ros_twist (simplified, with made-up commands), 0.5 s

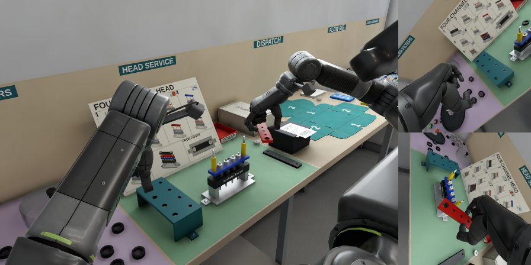R 482 -168 1013, 7 -6 -100, 63 77 0, 15, tips 18 26 107, 17 66 108, 6 44 63, -10 42 56, -22 42 51. L 443 268 1053, 0 0 -100, -99 17 0, 16, tips 17 -25 106, 17 -69 107, 6 -43 74, -10 -41 66, -22 -39 60. Base. Camera -10 476 1390, 70 -57 -43, -64 -77 -4

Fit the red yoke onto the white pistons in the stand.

right_twist: {linear: {x: 0.030, y: 0.171, z: 0.050}, angular: {x: -0.01, y: 0.01, z: -1.23}}
right_gripper: {position: 0.000}
right_thumb: {thumb_x: 0.000, thumb_y: 0.000, thumb_z: 0.000}
right_index: {index_x: 0.000, index_y: 0.000, index_z: 0.000}
right_middle: {middle_x: 0.000, middle_y: 0.000, middle_z: 0.000}
right_ring: {ring_x: 0.000, ring_y: 0.000, ring_z: 0.000}
right_little: {little_x: 0.000, little_y: 0.000, little_z: 0.000}
left_twist: {linear: {x: 0.000, y: 0.002, z: 0.000}, angular: {x: 0.00, y: 0.00, z: 0.00}}
left_gripper: {position: 0.016}
left_thumb: {thumb_x: 0.000, thumb_y: 0.000, thumb_z: 0.000}
left_index: {index_x: 0.000, index_y: 0.000, index_z: 0.000}
left_middle: {middle_x: 0.000, middle_y: 0.000, middle_z: 0.000}
left_ring: {ring_x: 0.000, ring_y: 0.000, ring_z: 0.000}
left_little: {little_x: 0.000, little_y: 0.000, little_z: 0.000}
cmd_vel: {linear: {x: 0.000, y: 0.000}, angular: {z: 0.000}}
